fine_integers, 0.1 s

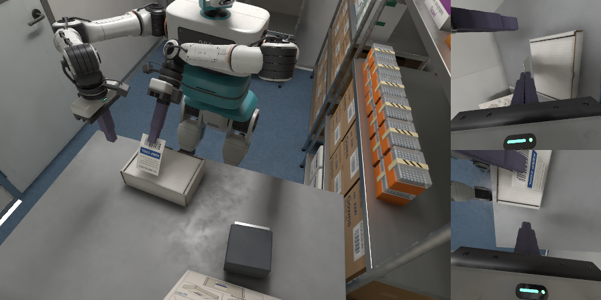R 513 -143 178, 0 0 -100, 100 2 0, 0. L 475 -20 190, 71 1 -71, -71 -2 -71, 0. Base. Camera 906 330 786, -62 -18 -77, -36 93 7
51256,-14291,17807,21976,22394,-9,0,47538,-2021,19014,-17782,17389,-7248,32,0,0,0

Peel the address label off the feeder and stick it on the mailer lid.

51261,-14336,17767,21978,22396,-7,0,47456,-1963,17814,-17774,17398,-7254,0,-10,-8,-3
